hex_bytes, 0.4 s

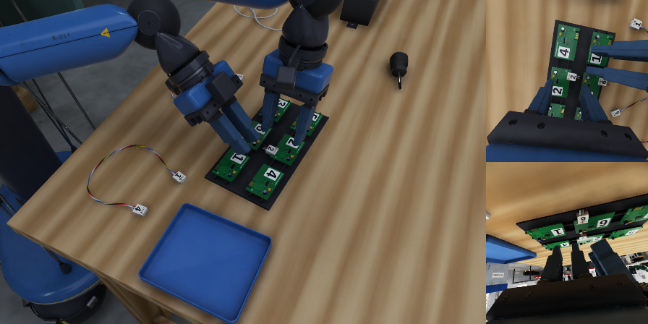R -1 453 391, 57 73 -37, 55 0 84, 20. L 63 457 420, -13 97 -22, -85 0 52, 50. Camera 506, -1 79 61, 100 1 0

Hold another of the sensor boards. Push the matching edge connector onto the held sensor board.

9EB4DD65D8857C9877C1C9C79C68AC800800800780
